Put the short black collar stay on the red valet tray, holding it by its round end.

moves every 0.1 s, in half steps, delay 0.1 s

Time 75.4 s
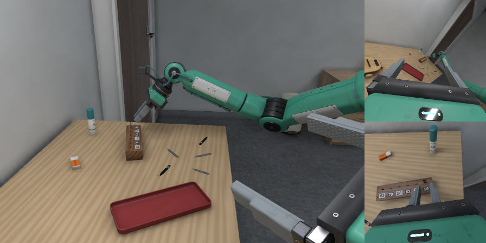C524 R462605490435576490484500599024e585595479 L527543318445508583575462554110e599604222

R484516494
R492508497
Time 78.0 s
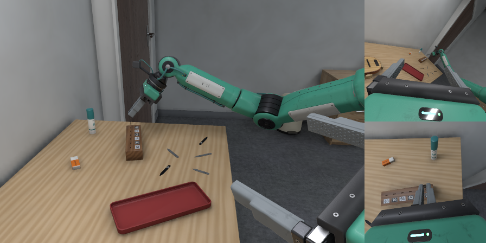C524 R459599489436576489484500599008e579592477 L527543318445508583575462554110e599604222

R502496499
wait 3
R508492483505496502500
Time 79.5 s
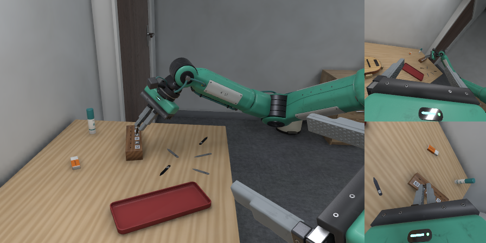C524 R472597452437578494428445542008e587592483 L527543318445508583575462554110e599604222

R532502412551436502500
R532504414550436500500
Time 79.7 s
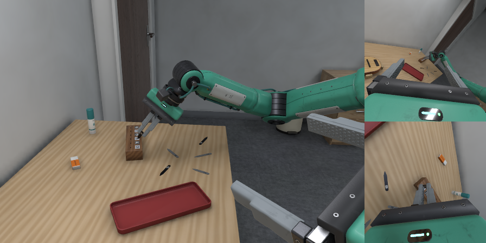C524 R475598443438578495422439514008e587590484 L527543318445508583575462554110e599604222

R532506414548436501500e480494489
R532508412548436501500
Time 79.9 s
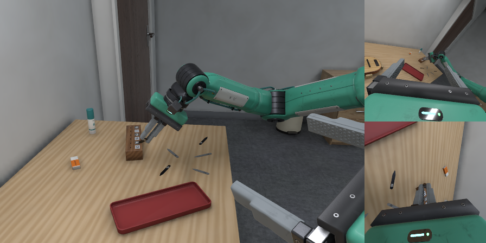C524 R478598434439579495422439484008e585589484 L527543318445508583575462554110e599604222

R532508414550436500500
R531510417550438500500
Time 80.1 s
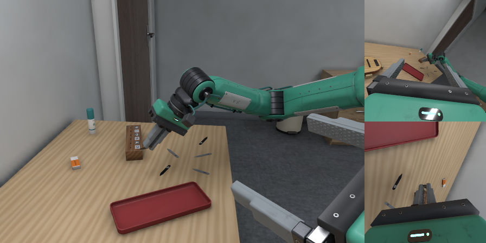C524 R482599425440580495430444456008e583588482 L527543318445508583575462554110e599604222

R531512417549436498500
R532516414548434499500
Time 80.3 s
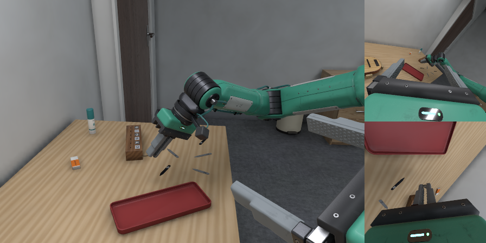C524 R485601416440580497443455432008e580587481 L527543318445508583575462554110e599604222

R531520417548436499500
R530526419546438500500
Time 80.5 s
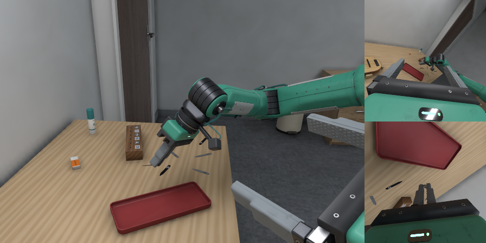C524 R488602407442581497462469413008e576586478 L527543318445508583575462554110e599604222

R527528427540444498500
R522530449530458498500e480508474
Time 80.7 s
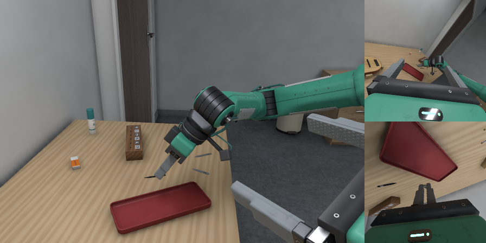C524 R491605399442581498483485403008e572585475 L527543318445508583575462554110e599604222

R512528473517476499500
R506520489506490499500
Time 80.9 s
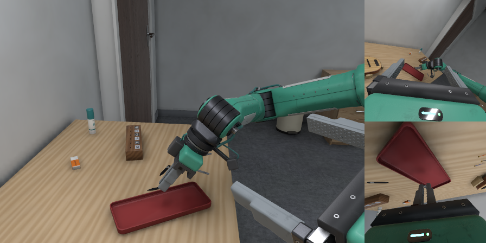C524 R493609393443582498499497400008e570585472 L527543318445508583575462554110e599604222

R503506497
hold
